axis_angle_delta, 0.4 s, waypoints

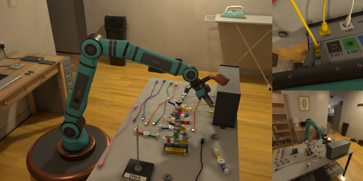R 915 137 119, 60 0 -80, -1 100 0, 15. Base. Camera 917 -1152 897, -29 82 -49, 95 32 -2

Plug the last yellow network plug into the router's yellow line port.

position: 0.9 0.0 0.0; rotation: 0.19 -0.74 -0.64 1.0; gripper: 0.0
base: 0.0 0.0 0.0
